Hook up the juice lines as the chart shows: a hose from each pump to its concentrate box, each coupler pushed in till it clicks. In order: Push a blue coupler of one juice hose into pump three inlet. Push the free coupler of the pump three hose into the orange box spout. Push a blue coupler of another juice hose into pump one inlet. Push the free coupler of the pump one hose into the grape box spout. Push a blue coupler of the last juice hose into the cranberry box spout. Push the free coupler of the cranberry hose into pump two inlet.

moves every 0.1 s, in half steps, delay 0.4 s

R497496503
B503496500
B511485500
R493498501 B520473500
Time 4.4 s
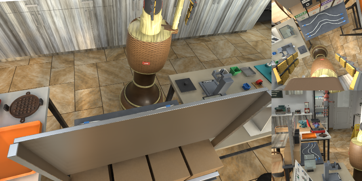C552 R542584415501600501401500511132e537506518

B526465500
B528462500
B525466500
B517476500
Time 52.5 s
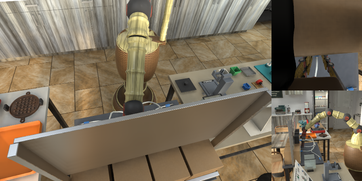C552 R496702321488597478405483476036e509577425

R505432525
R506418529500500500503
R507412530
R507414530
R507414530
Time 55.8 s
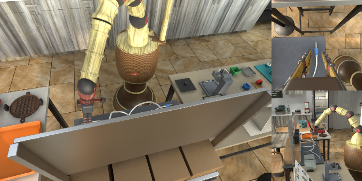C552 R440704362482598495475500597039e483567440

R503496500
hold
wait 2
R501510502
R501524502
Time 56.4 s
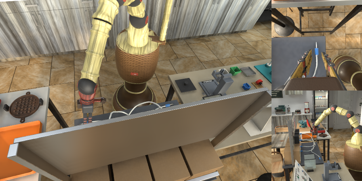C552 R440704362481598495475500597039e483567440

R501530502
R503522500
R503518503
R503516503500500500481
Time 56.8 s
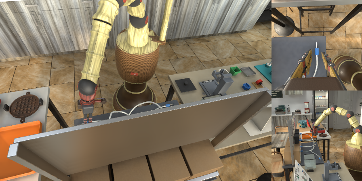C552 R440707362481598495475500597039e483569438

R501510502
hold
R500502503
hold
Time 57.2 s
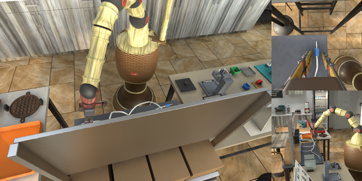C552 R440712362481598495475500597039e482572436

hold
R500502506501500502474
hold
hold
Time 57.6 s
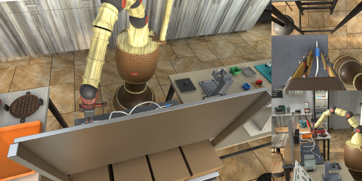C552 R440712361482598495475501597026e482573436

hold
hold
hold
hold
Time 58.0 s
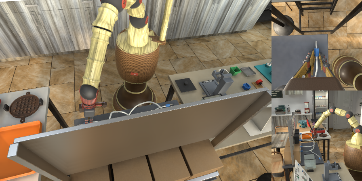C552 R440713361481598495475501597016e482573436

hold
R501480504500494500500
R503460500500486500500
R507448484500470500500
R512454471501456502500
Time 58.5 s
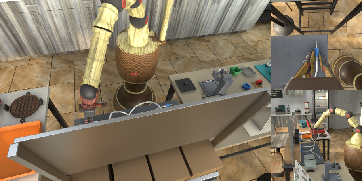C552 R440713361481598495475500597016e482573436

R515468459501450502500
R515484453500446500500
R517494452500444500500
R518494453500446500500
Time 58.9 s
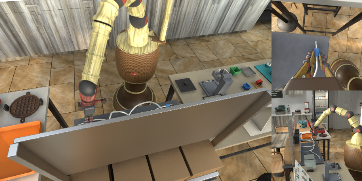C552 R441704358482598491455500589016e483568439

R518492456499446498500
R517494455499444498500
R517494455500444500500
R517496452500446500500
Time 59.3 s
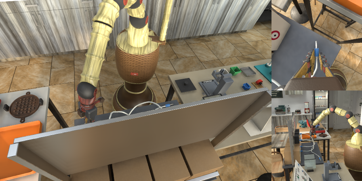C552 R445703349487598486426499567016e484570437

R517496452500446500500
R517498452500446500500
R515498453497448500500
R515500456497452500500
